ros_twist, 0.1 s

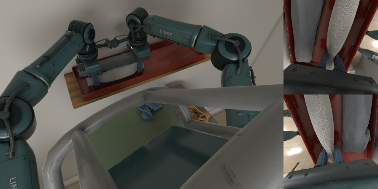R 564 -181 385, 7 0 -100, 100 1 7, 21. L 565 3 386, 7 1 -100, -100 0 -7, 21. Base. Camera 53 44 836, 60 -29 -75, -44 -90 -1

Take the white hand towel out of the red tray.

right_twist: {linear: {x: 0.000, y: 0.003, z: 0.002}, angular: {x: 0.00, y: 0.00, z: 0.00}}
right_gripper: {position: 0.020}
left_twist: {linear: {x: 0.000, y: 0.000, z: 0.000}, angular: {x: 0.00, y: 0.00, z: 0.00}}
left_gripper: {position: 0.020}
cmd_vel: {linear: {x: 0.000, y: 0.000}, angular: {z: 0.00}}
